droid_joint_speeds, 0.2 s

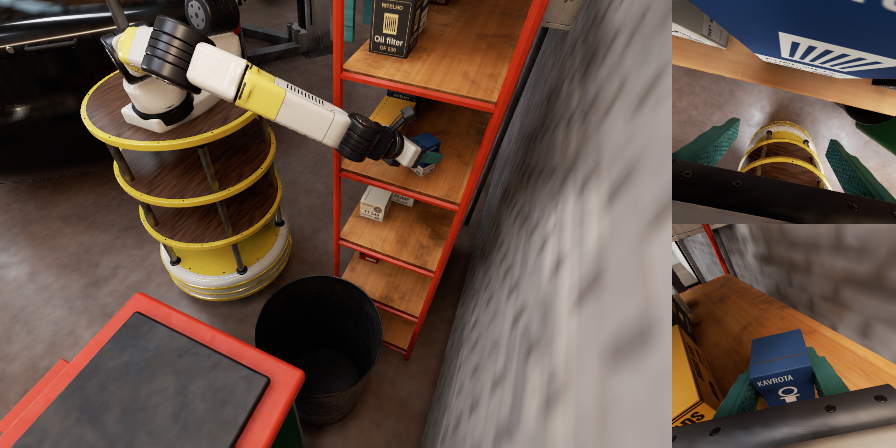R joints 28 63 41 72 24 32 -95, 838 -35 947, 44 75 -50, 86 -51 0, 53. L joints -11 18 0 87 -9 76 13, 582 110 1147, 0 0 -100, 0 -100 0, 110. Camera 940 -801 1508, -28 60 -75, 91 42 0

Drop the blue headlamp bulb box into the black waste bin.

[0.00, 0.00, 0.00, 0.00, 0.00, 0.01, 0.01, 0.56, 0.00, 0.00, 0.00, 0.00, 0.00, 0.00, 0.00, 0.00]
